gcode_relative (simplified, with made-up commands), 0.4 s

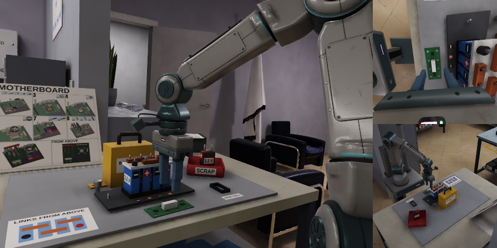R 439 99 74, 0 -1 -100, 100 9 -1, 45. Base. Camera -86 383 289, 85 -52 -12, -51 -85 6

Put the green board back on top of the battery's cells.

G91 G1 X-3.8 Y-0.8 Z-9.9 A-0.1 B-0.1 C0.0 S31.0
